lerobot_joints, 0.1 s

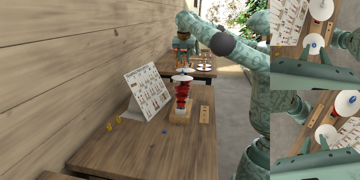R joints 130 29 -87 84 -99 128 -118, 491 -111 1108, -19 19 -96, 71 70 0, 30. L joints 132 28 -91 82 -95 112 -68, 537 89 1107, 1 -26 -97, -100 1 -1, 34. Torso joints 214. Base. Camera 411 1286 1344, 30 -90 -33, -95 -31 -2
{"right_j1.pos": 129.6, "right_j2.pos": 29.3, "right_j3.pos": -87.5, "right_j4.pos": 84.4, "right_j5.pos": -99.3, "right_j6.pos": 128.4, "right_j7.pos": -117.9, "right_grip.pos": 27, "left_j1.pos": 131.7, "left_j2.pos": 27.7, "left_j3.pos": -91.2, "left_j4.pos": 82.4, "left_j5.pos": -95.5, "left_j6.pos": 111.6, "left_j7.pos": -68.3, "left_grip.pos": 31, "t1.pos": 214.0, "forward.pos": 0.0, "left.pos": 0.0, "turn_left.pos": 0.0}

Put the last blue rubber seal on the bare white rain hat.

{"right_j1.pos": 129.7, "right_j2.pos": 29.3, "right_j3.pos": -87.4, "right_j4.pos": 84.5, "right_j5.pos": -99.3, "right_j6.pos": 128.4, "right_j7.pos": -117.8, "right_grip.pos": 27, "left_j1.pos": 131.7, "left_j2.pos": 27.8, "left_j3.pos": -91.2, "left_j4.pos": 82.5, "left_j5.pos": -95.5, "left_j6.pos": 111.6, "left_j7.pos": -68.2, "left_grip.pos": 31, "t1.pos": 214.0, "forward.pos": -0.6, "left.pos": 3.2, "turn_left.pos": -0.5}
